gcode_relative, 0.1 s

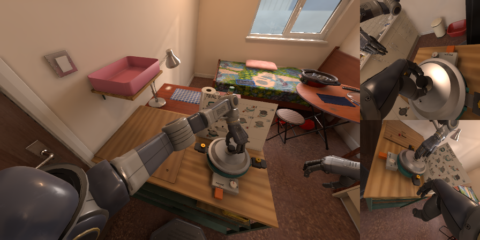R 432 -426 192, 0 0 -100, 53 85 1, 39, tips 15 20 124, 24 74 126, 6 74 125, -10 40 66, -21 38 60. L 521 -127 143, 0 0 -100, 70 72 0, 34, tips 15 -23 125, 25 -72 126, 6 -72 125, -10 -43 56, -22 -42 51. Base. Camera 112 22 674, 69 21 -69, 30 -96 0

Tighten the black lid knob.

T1 G91 G1 X0.0 Y0.0 Z0.0 A0.0 B0.0 C0.0 S39.1
T2 G91 G1 X0.5 Y-0.2 Z-0.1 A0.0 B0.0 C2.4 S41.2
T2 M100 (thumb) 0.0 2.2 -0.1
T2 M100 (index) -0.4 -2.5 0.0
T2 M100 (middle) 0.0 -2.4 0.0
T2 M100 (ring) 0.1 0.6 1.1
